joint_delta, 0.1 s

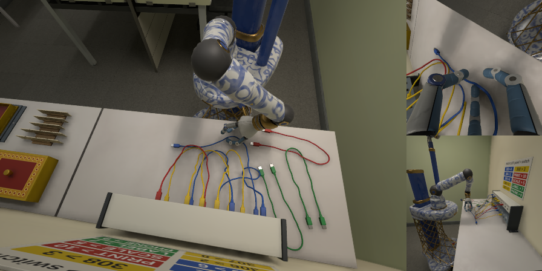R joints -20 60 54 122 -72 89 7, 304 189 834, 33 -61 -72, -32 64 -70, 33, tips 0 -20 146, 22 15 147, -22 15 148. Torso joints 526. Base. Camera 629 330 1566, -32 -28 -90, -56 83 -5

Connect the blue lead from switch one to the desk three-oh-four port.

R541475487523486494473492t500500500i496495500m504496499 B500500500
